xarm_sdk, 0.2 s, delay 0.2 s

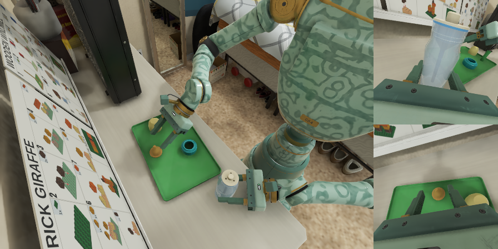R 536 -345 78, 75 -17 -64, -23 -97 0, 58. L 519 -83 50, 58 -79 -20, -80 -60 0, 56. Base. Camera 750 -9 692, -42 -40 -81, -68 73 -1
right.set_servo_cartesian([536.0, -344.7, 78.1, -179.6, -49.9, -13.4])
right.set_gripper_position(448)
left.set_servo_cartesian([518.7, -82.8, 49.6, 179.4, -78.3, -52.8])
left.set_gripper_position(432)
base.move(0.0, 0.0, 0.0)

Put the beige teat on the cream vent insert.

right.set_servo_cartesian([554.8, -348.8, 33.9, -179.6, -49.9, -13.4])
left.set_servo_cartesian([518.7, -82.8, 47.2, 179.6, -78.1, -52.9])
left.set_gripper_position(357)
base.move(0.2, 0.1, 0.0)
